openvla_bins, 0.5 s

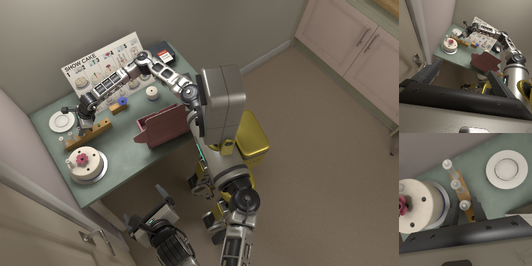R -556 -12 1419, -45 58 68, -42 -81 41, 30. L -158 200 865, -47 -35 81, 73 -67 14, 110. Base. Camera 1360, 2 -45 -89

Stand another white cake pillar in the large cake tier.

128 134 140 128 128 128 69 128 128 128 128 128 128 255 128 128 128
